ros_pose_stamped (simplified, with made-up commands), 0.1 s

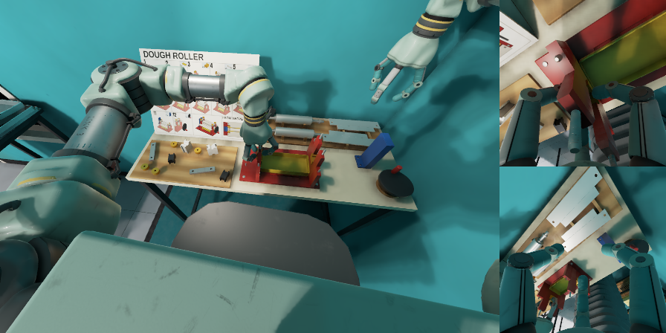R 625 -299 219, 1 1 -100, -93 -37 -1, 65, tips 0 -41 147, 35 21 147, -35 21 147. L 454 50 61, 2 -7 -100, 7 -99 7, 21, tips 0 24 133, 13 -8 132, -14 -9 132. Base. Camera 97 11 510, 56 10 -83, 18 -98 0
right_pose: {position: {x: 0.6247, y: -0.2993, z: 0.2185}, orientation: {x: -0.826, y: 0.563, z: -0.003, w: 0.007}}
right_gripper: {position: 0.0655}
right_thumb: {thumb_x: 0.0000, thumb_y: -0.0407, thumb_z: 0.1469}
right_index: {index_x: 0.0352, index_y: 0.0206, index_z: 0.1471}
right_middle: {middle_x: -0.0351, middle_y: 0.0206, middle_z: 0.1469}
left_pose: {position: {x: 0.4544, y: 0.0503, z: 0.0607}, orientation: {x: 0.999, y: 0.036, z: 0.008, w: 0.035}}
left_gripper: {position: 0.0211}
left_thumb: {thumb_x: 0.0000, thumb_y: 0.0237, thumb_z: 0.1333}
left_index: {index_x: 0.0125, index_y: -0.0083, index_z: 0.1316}
left_middle: {middle_x: -0.0144, middle_y: -0.0089, middle_z: 0.1318}
base: {forward: 0.0000, left: 0.0000, turn_left: 0.000}

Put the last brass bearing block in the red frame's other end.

right_pose: {position: {x: 0.6375, y: -0.2341, z: 0.1850}, orientation: {x: -0.803, y: 0.595, z: -0.015, w: 0.019}}
right_gripper: {position: 0.0654}
right_index: {index_x: 0.0354, index_y: 0.0208, index_z: 0.1471}
right_middle: {middle_x: -0.0353, middle_y: 0.0207, middle_z: 0.1469}
left_pose: {position: {x: 0.4545, y: 0.0506, z: 0.0598}, orientation: {x: 0.999, y: 0.036, z: 0.007, w: 0.034}}
left_gripper: {position: 0.0289}
left_thumb: {thumb_x: 0.0000, thumb_y: 0.0277, thumb_z: 0.1333}
left_index: {index_x: 0.0165, index_y: -0.0103, index_z: 0.1316}
left_middle: {middle_x: -0.0175, middle_y: -0.0106, middle_z: 0.1319}
base: {forward: 0.0001, left: 0.0000, turn_left: 0.000}
